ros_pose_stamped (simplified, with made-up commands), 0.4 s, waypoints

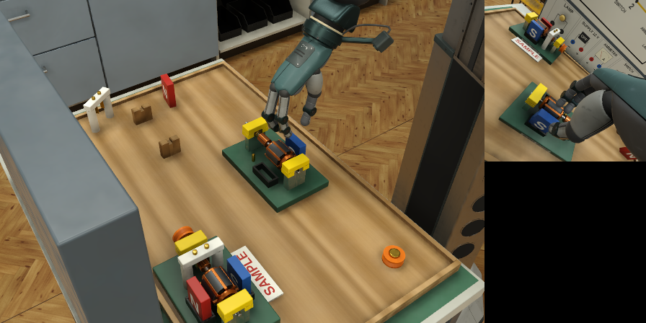R 387 156 113, -2 5 -100, 95 31 0, 26, tips 15 26 125, 24 67 126, 6 68 125. Base. Camera 630 792 665, -17 -71 -69, -97 24 -1
pose: {position: {x: 0.3875, y: 0.1562, z: 0.1128}, orientation: {x: -0.586, y: -0.810, z: -0.015, w: 0.024}}
gripper: {position: 0.0265}
thumb: {thumb_x: 0.0148, thumb_y: 0.0262, thumb_z: 0.1246}
index: {index_x: 0.0240, index_y: 0.0675, index_z: 0.1255}
middle: {middle_x: 0.0060, middle_y: 0.0678, middle_z: 0.1254}
base: {forward: 0.0000, left: 0.0000, turn_left: 0.000}

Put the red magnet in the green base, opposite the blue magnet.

pose: {position: {x: 0.4757, y: 0.0418, z: 0.1239}, orientation: {x: -0.610, y: -0.777, z: 0.137, w: 0.069}}
gripper: {position: 0.0334}
thumb: {thumb_x: 0.0148, thumb_y: 0.0222, thumb_z: 0.1246}
index: {index_x: 0.0240, index_y: 0.0705, index_z: 0.1255}
middle: {middle_x: 0.0060, middle_y: 0.0708, middle_z: 0.1254}
base: {forward: 0.0001, left: 0.0000, turn_left: 0.000}
